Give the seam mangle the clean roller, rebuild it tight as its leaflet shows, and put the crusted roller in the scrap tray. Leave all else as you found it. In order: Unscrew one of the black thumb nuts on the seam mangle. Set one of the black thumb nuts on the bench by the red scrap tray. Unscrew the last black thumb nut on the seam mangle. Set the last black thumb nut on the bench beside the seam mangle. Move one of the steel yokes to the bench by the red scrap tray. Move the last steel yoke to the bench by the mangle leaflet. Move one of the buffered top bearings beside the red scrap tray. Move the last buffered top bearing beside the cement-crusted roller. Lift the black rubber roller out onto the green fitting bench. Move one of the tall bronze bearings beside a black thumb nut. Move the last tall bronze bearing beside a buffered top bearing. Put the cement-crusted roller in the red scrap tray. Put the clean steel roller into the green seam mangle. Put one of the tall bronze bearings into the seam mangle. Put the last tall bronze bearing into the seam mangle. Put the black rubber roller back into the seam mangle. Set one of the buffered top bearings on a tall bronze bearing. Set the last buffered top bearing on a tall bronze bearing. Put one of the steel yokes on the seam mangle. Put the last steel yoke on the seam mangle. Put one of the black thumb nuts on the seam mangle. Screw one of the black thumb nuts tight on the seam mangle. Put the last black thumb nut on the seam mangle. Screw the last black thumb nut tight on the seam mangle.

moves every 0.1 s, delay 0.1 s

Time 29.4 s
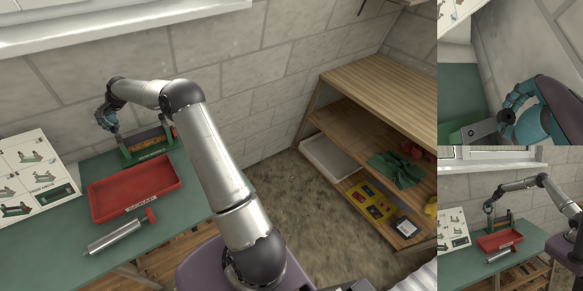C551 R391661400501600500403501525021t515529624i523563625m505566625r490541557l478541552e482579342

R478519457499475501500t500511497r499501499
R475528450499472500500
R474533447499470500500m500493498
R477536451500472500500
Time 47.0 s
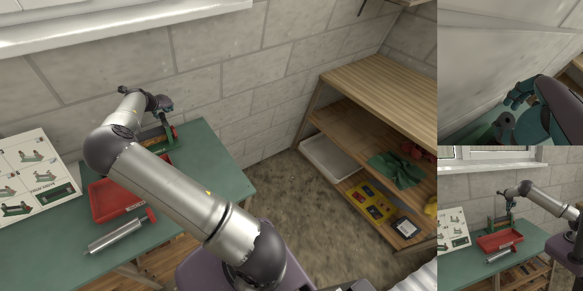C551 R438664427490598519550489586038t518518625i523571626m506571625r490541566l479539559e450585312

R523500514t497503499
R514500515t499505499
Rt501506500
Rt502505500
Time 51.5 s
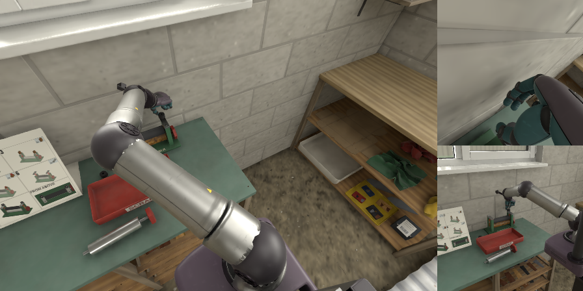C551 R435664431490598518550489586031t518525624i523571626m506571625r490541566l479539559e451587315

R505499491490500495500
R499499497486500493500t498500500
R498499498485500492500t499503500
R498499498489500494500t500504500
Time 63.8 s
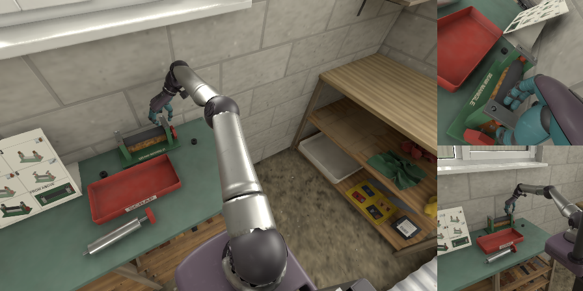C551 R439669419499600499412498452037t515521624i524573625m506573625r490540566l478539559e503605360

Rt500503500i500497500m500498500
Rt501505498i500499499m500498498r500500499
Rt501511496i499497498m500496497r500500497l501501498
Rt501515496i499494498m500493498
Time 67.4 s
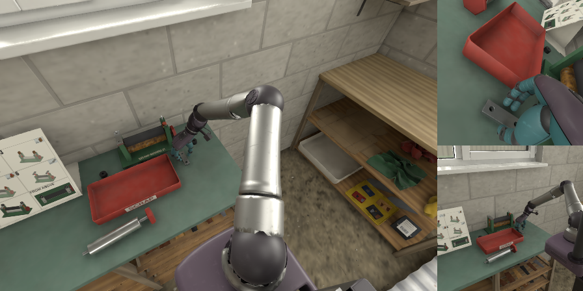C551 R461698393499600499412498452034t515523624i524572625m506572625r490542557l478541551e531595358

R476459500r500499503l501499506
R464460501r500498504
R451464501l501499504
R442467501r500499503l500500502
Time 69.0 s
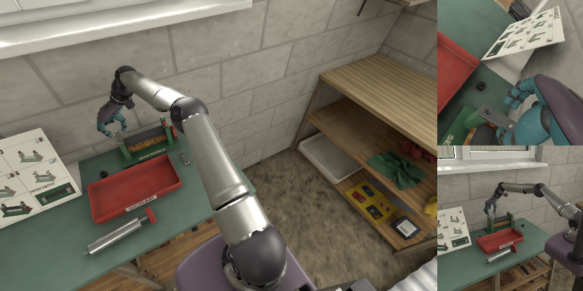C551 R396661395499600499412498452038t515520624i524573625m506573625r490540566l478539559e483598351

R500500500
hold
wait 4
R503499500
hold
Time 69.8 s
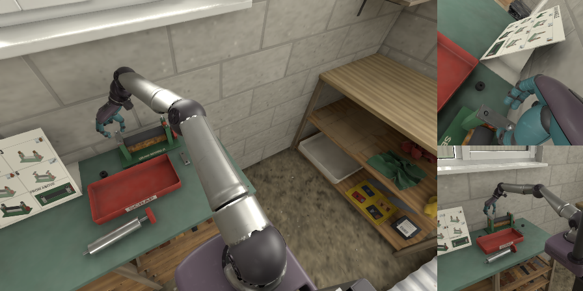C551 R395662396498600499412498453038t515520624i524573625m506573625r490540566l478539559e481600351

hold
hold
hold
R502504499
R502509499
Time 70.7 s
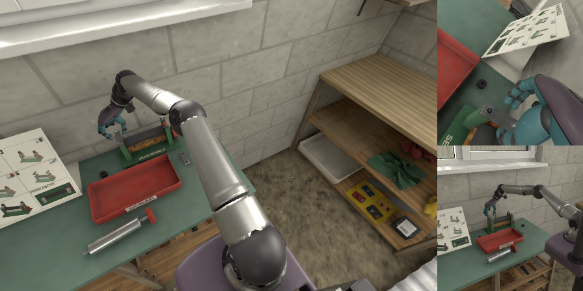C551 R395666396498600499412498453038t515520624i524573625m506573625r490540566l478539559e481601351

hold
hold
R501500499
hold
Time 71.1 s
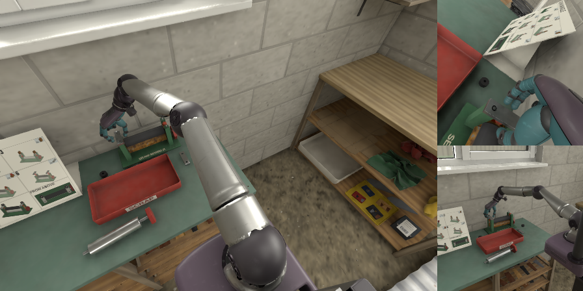C551 R395669396498600499412498453038t515520624i524573625m506573625r490540566l478539559e481603351

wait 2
R502499499t500505500i500495500m500495500
Rt500511500i500489500m500489500
Ri500489500m500489500
Rt500501500i499500500m501500500
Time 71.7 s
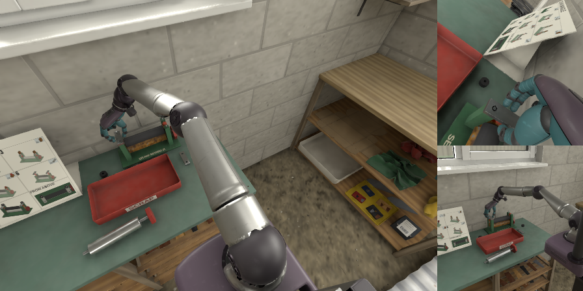C551 R395669396498600499412498453024t515527624i524566625m506566625r490540566l478539559e481603351

Rt501504499i500500499m500500499r500500499l500500499
Rt501509497i499497498m500497498r500500497l501500497
Rt501514497i500493499m499493498
Rt501512497i499494499r500500497
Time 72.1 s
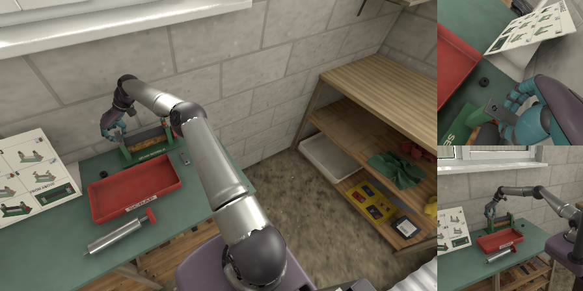C551 R396669396498600499412498453021t515530623i523565625m506565625r490540564l479540557e481603351

R501496499r500500497l500500498
R501488499t501512497i499493498m500493498l500500498
R501478498r500500497l500501498
R498470493m500494498r500500497l501501498
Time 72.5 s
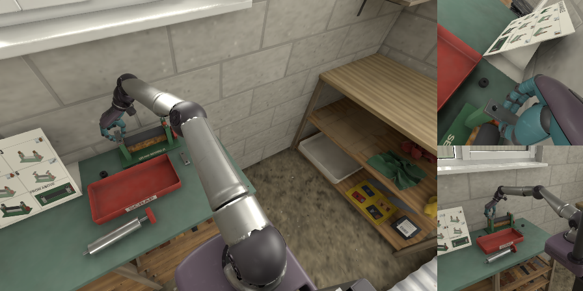C551 R395668395499600499412498453020t515530624i523564625m506564625r490540561l479540555e481602351

R494469485
R486482471r500501497l500501498
R479499457
R473516447
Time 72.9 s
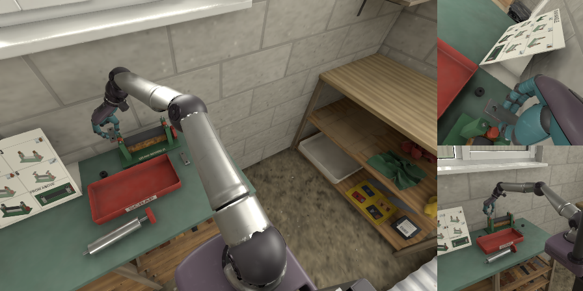C551 R392660390498600499412498453020t515530624i523564625m506564625r491541558l479541552e482596350

R471526443r499501499l500501499
R470531441
R470532441
R470532440r500502499
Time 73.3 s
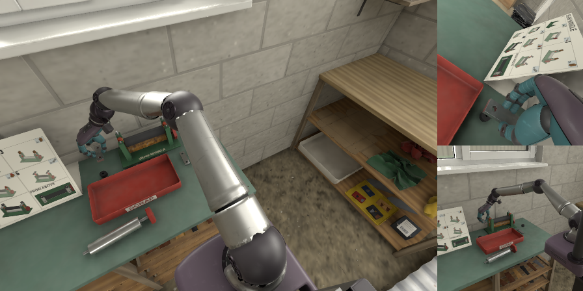C551 R382669371499600499412499453020t515530624i523564625m506564625r490542556l478542551e480591347

R470532441
R470532441
R470532441
R470532441
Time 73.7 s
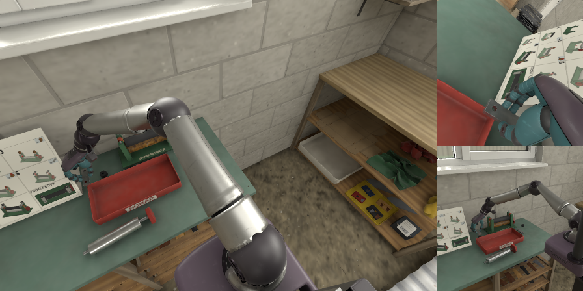C551 R371680351499600499412499453020t515530624i523564625m506564625r490543556l478542551e472592342

R471532442500501501500
R474531448
R478529456
R486529470
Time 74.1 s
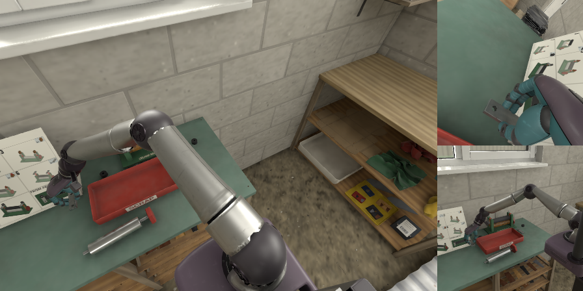C551 R362691333498600499412498453020t515530624i523564625m506564625r490543556l478542551e463596336

R492527483500500500500
R498523493
R500517498
R501509499
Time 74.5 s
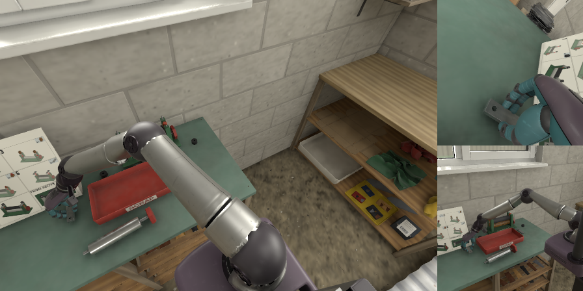C551 R359700327499600499412498453020t515530624i523564625m506564625r490543556l478542551e458603333

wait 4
Rt500506498i500497499m500497499
Rt499500500i500499500m500499500
R501500499500499501500t500498500i500502500m500502500
R502498500t500496500i500504500m500504500
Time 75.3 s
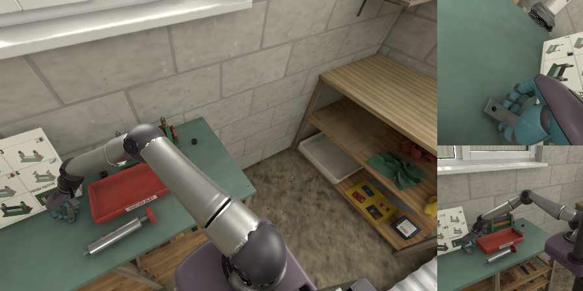C551 R358702327499600499412498453021t515529624i524565625m506565625r490543556l478542551e457605333

R502489501t500496500i500505500m500505500
R503478502500501500500i500503500m500503500
R507466510m500502500r500498502l500499502
R513461520501501501500t500499500i500501500r500499504l500499503
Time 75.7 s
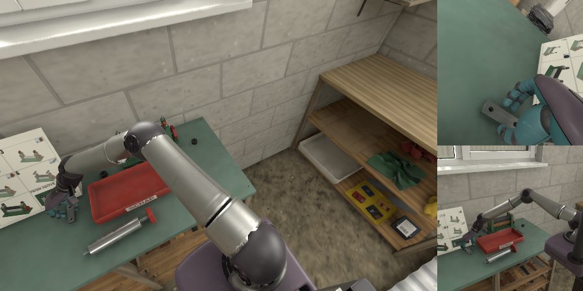C551 R359698327498600499412498453030t515525624i523569625m506569625r490543556l478542551e458603333

R522461536t500499500m500501500r500498507l501498505
R529464548502500502500l500499503
R534467557503500502500r500500504
R536469559503500502500r500500502l501498503
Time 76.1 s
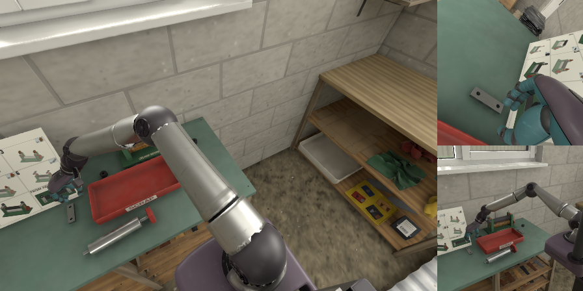C551 R365686340496600501411497454031t515524624i524570625m506570625r490541563l478540556e465594338

R536469560503500502500r500500502
R535469561503500503500l501499503
R536470561r500500502
R536470561502500502500r500499501
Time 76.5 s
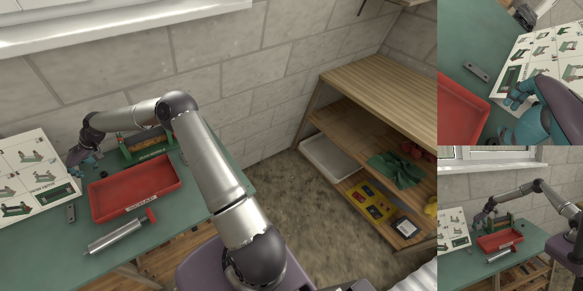C551 R377676360493600505412496453031t515524624i524570625m506570625r490541565l479539559e477589344

R536470560502499502500
R536470560503500503500
R535471558503500503500
R532474554503500502500
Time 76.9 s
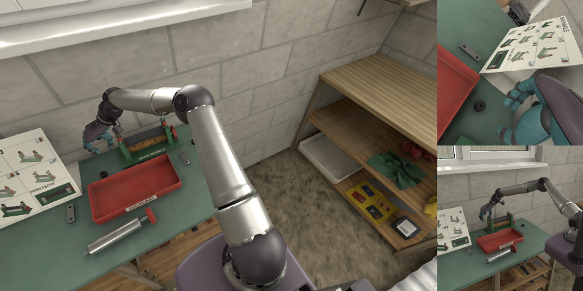C551 R388666381490599507412495453031t515524624i524570625m506570625r490540566l479539559e487588349

R525485541
R517497527
R509502513
R505502505
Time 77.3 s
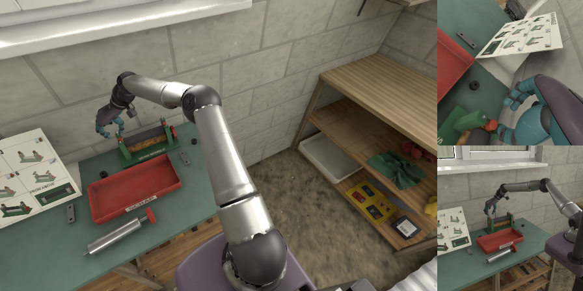C551 R395661394489599509412495453031t515524624i524570625m506570625r490540566l479539559e491590352

R502500501
hold
hold
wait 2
R501507499501500501500m500499500
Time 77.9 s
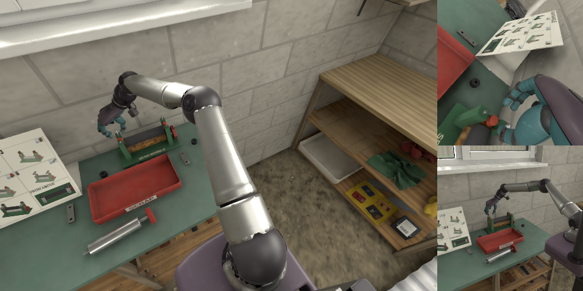C551 R396662395489599509412495453031t515524624i524570625m506570625r490540566l479539559e491591352

R501515499
R501522499
R501524500
R501521500
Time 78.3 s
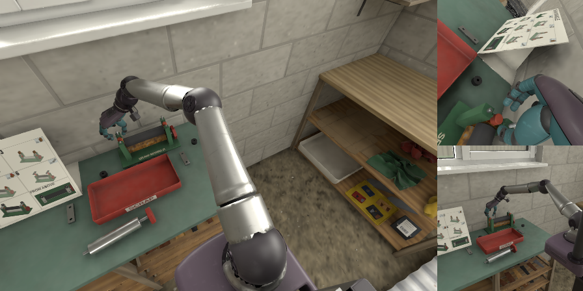C551 R396667395489599510412495453031t515524624i524570625m506569625r490540566l479539559e491593353

R502517499
hold
R502504499
hold
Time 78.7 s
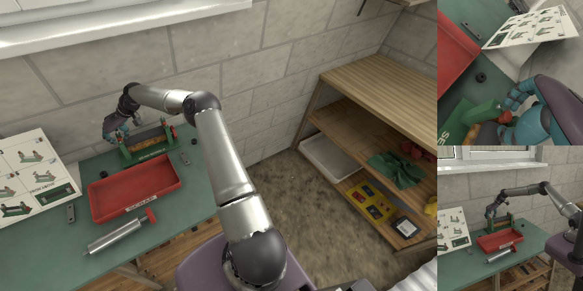C551 R396672395489599510412495453031t515524624i524570625m506569625r490540566l479539559e491596354

hold
hold
Rt500510500i500489500m500490500
Rt501503500i500499500m500498500
Rt500503500i500497500m500496500
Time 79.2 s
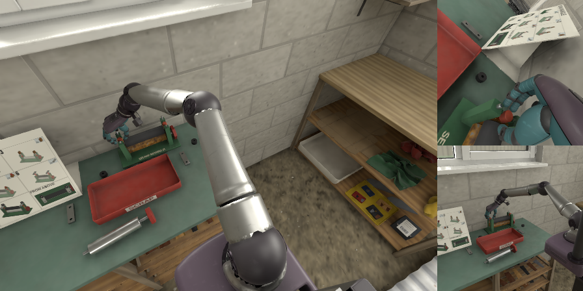C551 R396673395489599510412495453022t515528624i524565626m506565626r490540566l479539559e491596354

Rt500503500i500495500m500496500
Rt500503500i500495500
Rt500503500i500495500
Ri500499499m500499499
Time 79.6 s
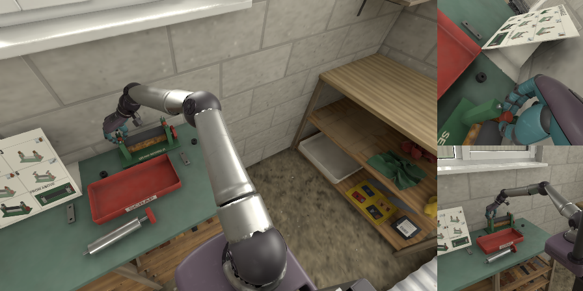C551 R396673395489599510412495453015t515531624i524561626m506561626r490540566l479539559e491596354

Rt500504499i500497499m500497498
Rt501508498i499496499m500495498r500500497l500500498
Rt501510497i499495499m500494498l501500497
Rr500500497
Ri500496499m499493498r500500497l501501497
R501493499r500500497
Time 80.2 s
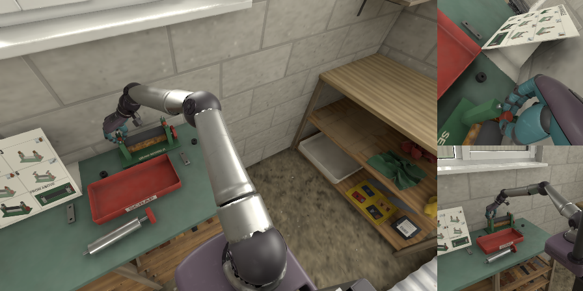C551 R396673395489599510412495453012t515533624i523559625m507561625r490540563l479539557e491596354

R501484499t500508498r500500497l500500498
R502473499t500509498i499496499m500493497r500500497l500500498
R502464499t500508498i499497499l500500498
R505460499m500494497r500501498l500501498
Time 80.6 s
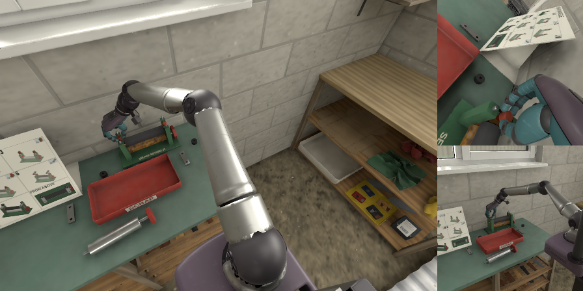C551 R396669395489599510412495453011t515533624i524558625m506560626r490540560l479539554e491594353

R509459497t500510497m500493497r500501498
R520468494t500512496i499496499l500501499
R534483489t501514495m500492496r499501499l500501499
R548502485
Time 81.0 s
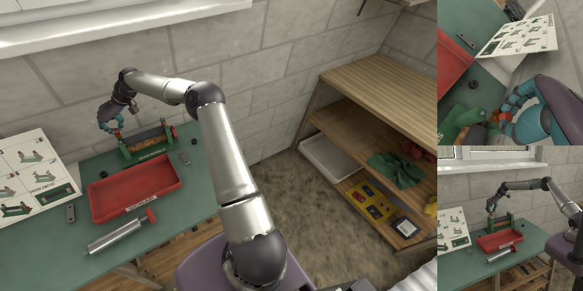C551 R398656394489599510412495453011t515533624i523558625m506560625r491541557l479540552e494586351

R556518482t500513496i499495498r499501499l500501499
R561528480r500502499
R562532480
R562533479
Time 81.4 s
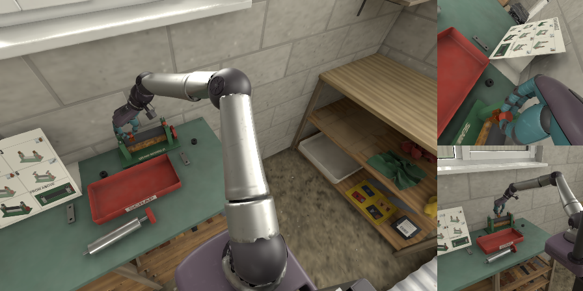C551 R415660389489599511412495453010t515533624i523558625m507560625r490542556l478542551e510578351

R562533479
R562534479
R562534480
R561534480
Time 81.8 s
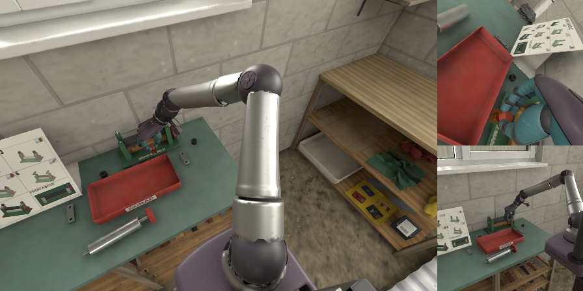C551 R436672383488599510412495453010t515533624i523558625m507560625r490543556l478542551e526576350

R561534480499501500500
R560533480
R558531480
R548529483
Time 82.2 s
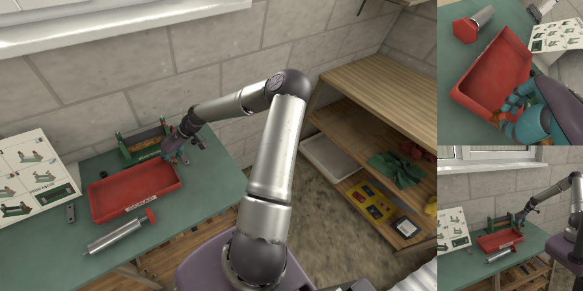C551 R456683377488599510412494454010t515533624i523558625m507560625r490543556l478542551e542578349

R534527488
R519523493
R509519496
R504513498
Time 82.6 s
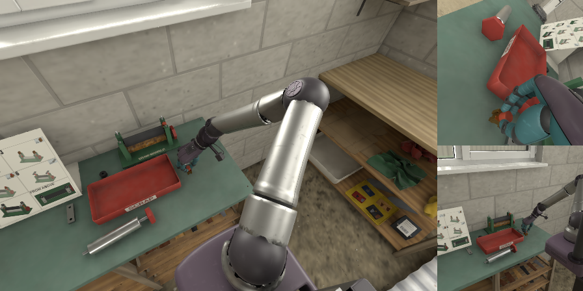C551 R469693372488599510411494454010t515533624i523558625m507560625r490543556l478542551e551583348

hold
R500502499501500500500
Ri500496499
hold
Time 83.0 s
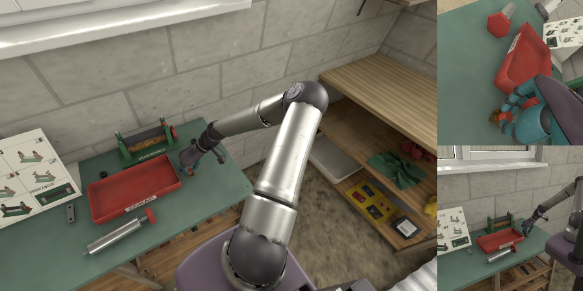C551 R470696372488599510412494454010t515533624i523558625m507560625r490543556l478542551e552585349

hold
hold
hold
R499500499
hold
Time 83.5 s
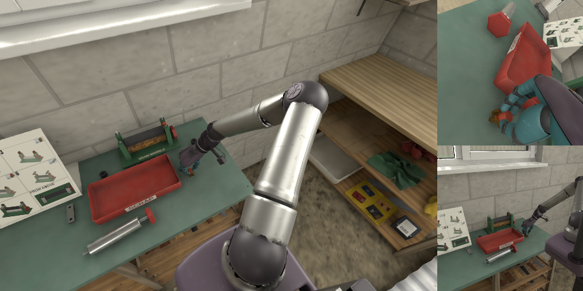C551 R470696372488599510412494454010t515534624i524557625m507560625r490543556l478542551e552585349

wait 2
Rt500509497i499498499m499494497
R499500499500499500500t500503499i500499500m500498499
Rt500499500i500501500m500501500
R500499499t500497500i500503500m500503500
R500491499t500495500i500505500m500505500
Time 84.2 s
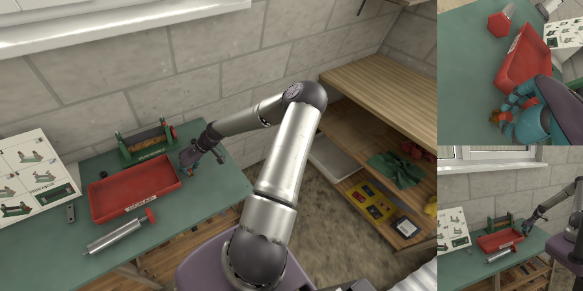C551 R469697372488599510412494453012t515532624i524558625m507561625r490543556l478542551e551585349

R500480500t500491500i500512500m500510500r500498504l500498504
R498469504500501500500t500493500i500510500m500507500r500499504l500499503
R495463509t500496500i500506500r500498507l501498506
R487461518
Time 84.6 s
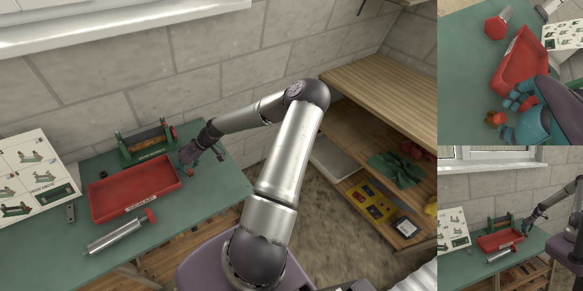C551 R469691372488599510412494453030t515524624i524568625m507570625r490541559l478540553e551582347

R480463529r500500503l500500503
R473467541r500500502l500500502
R469471548r500500502l500500502
R466474552
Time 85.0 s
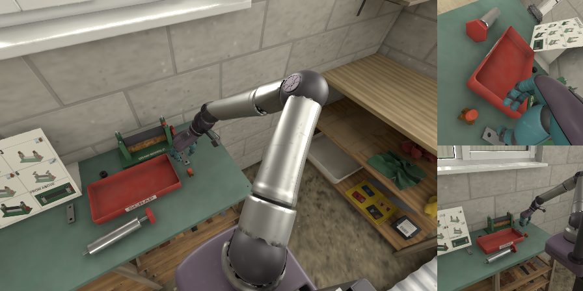C551 R464679381489599510412494454031t515523624i524570625m507570625r490541564l478540558e546577347

R465475553r500500502
R465476554
R466476553
R468477550
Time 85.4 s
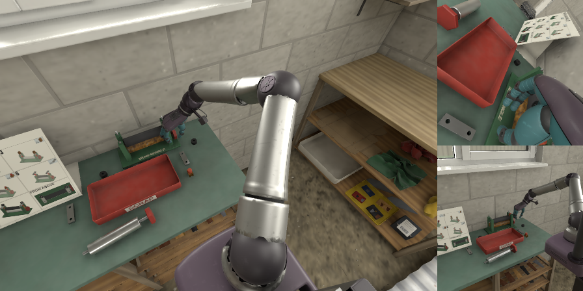C551 R452671399489599510412494454031t515523624i524570625m507570625r490541566l478539559e534581352

R471479546
R477483536
R483488526
R490493514
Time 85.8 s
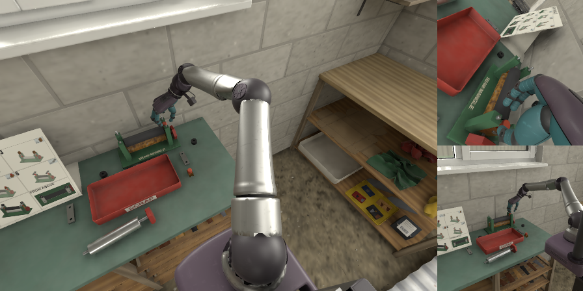C551 R442664415489599509412494453031t515523624i524570625m507570625r490541566l478539559e520590357

R496496506
hold
hold
hold
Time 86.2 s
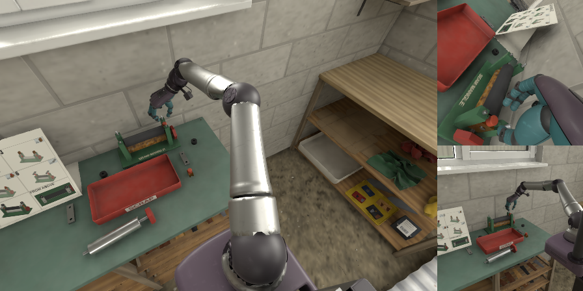C551 R439662419489599510412494454031t515523624i524570625m507570625r490541566l478539559e516593358

hold
R500507500
R500515500
R500522499
R500524499
R500521499
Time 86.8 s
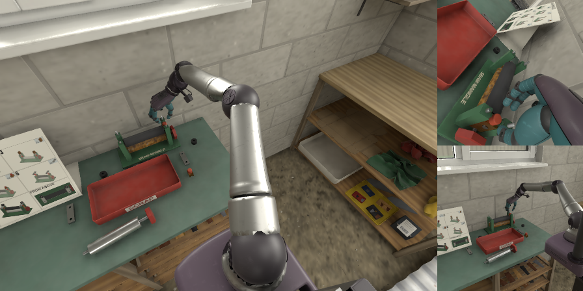C551 R439666419489599510412494454031t515523624i524570625m507570625r490541566l478539559e515595359

R501517499
R501509499
hold
hold
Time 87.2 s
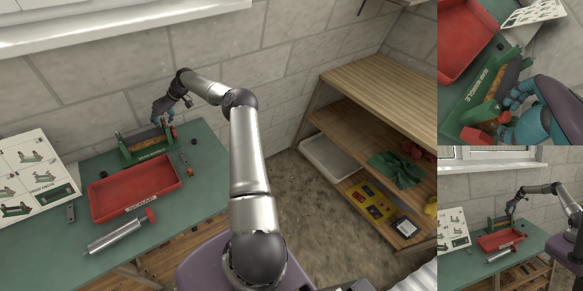C551 R439672419489599510412494454031t515523624i524570625m507570625r490541566l478539559e515598360

hold
Rt500505500i500495500m500494500
Rt500501500i500499500m500499500
Rt500506499i499498500m500497499r500500499
Rt500508500i500496500m500495500r500499500
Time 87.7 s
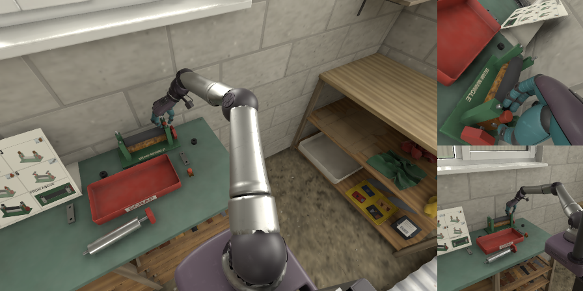C551 R439673419489599510412494454026t515526624i524567625m507567625r490541566l478539559e515598360

Ri500496500m500495500
Rt500501501i500496500m500496500
Rt500497500i500496500m500496500
Rt500501500i499500500m500499500
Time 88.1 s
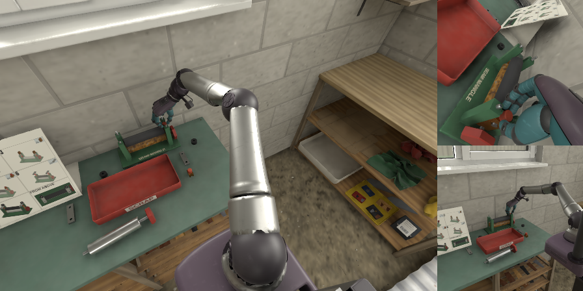C551 R439673419489599510412494454016t515532624i524563625m507563625r490540566l478539559e515598360

Rt501508498i499498499m499497499r500501498l500500499
Rt501514496i499496498m499495497r500500497l501500497
Rt501507498i500498499m500497498r500500497
Rt500507498i500498499m500496498r500500497
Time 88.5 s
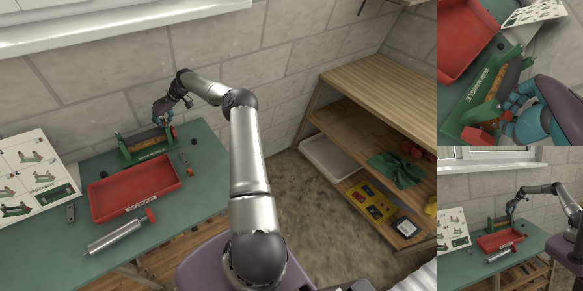C551 R439673419489599510412494454012t515534624i523561624m506561625r490540565l479539558e515598360

R500497499t500508498i500497499m500495498r500500497l501500498
R500489499r500500497l500500498
R500479499r500500497l500500498
R500468499r500500497l500500498
